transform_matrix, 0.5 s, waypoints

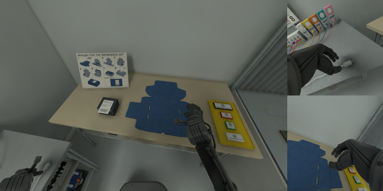R 464 -232 1016, 52 2 -85, 76 -48 45, 21, tips 13 22 104, 20 56 106, 5 57 105, -8 34 56, -18 33 50. L 207 495 895, 26 -2 -97, -6 -100 0, 21, tips 13 -23 104, 20 -57 106, 5 -56 105, -9 -34 56, -18 -33 50. Base. Head 0 48. Camera 129 0 1514, 67 0 -74, 0 -100 0
right matrix: 0.397 0.755 0.522 0.464 0.879 -0.476 0.021 -0.232 0.264 0.450 -0.853 1.016; gripper: 0.021; thumb: 0.013 0.022 0.104; index: 0.020 0.056 0.106; middle: 0.005 0.057 0.105; ring: -0.008 0.034 0.056; little: -0.018 0.033 0.050
left matrix: 0.964 -0.063 0.260 0.207 -0.060 -0.998 -0.017 0.495 0.261 0.001 -0.965 0.895; gripper: 0.021; thumb: 0.013 -0.023 0.104; index: 0.020 -0.057 0.106; middle: 0.005 -0.056 0.105; ring: -0.009 -0.034 0.056; little: -0.018 -0.033 0.050
base: 0.000 0.000 0.000
head: 0.001 0.837

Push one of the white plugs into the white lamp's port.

right matrix: 0.397 0.756 0.521 0.465 0.879 -0.476 0.020 -0.231 0.263 0.450 -0.853 1.016; thumb: 0.013 0.022 0.105; index: 0.020 0.057 0.106; little: -0.017 0.033 0.049
left matrix: 0.953 -0.165 0.255 0.231 -0.159 -0.986 -0.045 0.493 0.259 0.002 -0.966 0.862; thumb: 0.012 -0.023 0.104; index: 0.020 -0.057 0.105; middle: 0.005 -0.057 0.105; ring: -0.009 -0.034 0.055
